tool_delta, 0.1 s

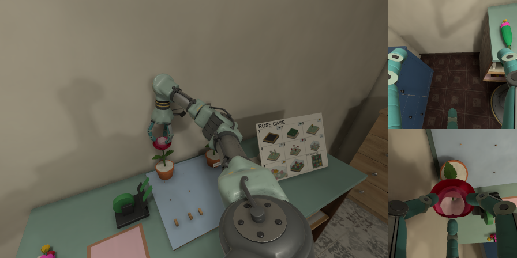R -142 429 646, -11 99 -1, -21 -3 -98, 50, tips 0 -33 146, 28 16 147, -29 17 147. L -483 265 -316, -52 64 57, 60 -19 77, 142, tips 0 82 147, 71 -41 147, -71 -41 147. Base. Head -61 31. Camera 668, 0 51 86, 100 0 0

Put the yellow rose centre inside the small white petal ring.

R508499482502499502499t500500500i500500500m500500500 L500500500
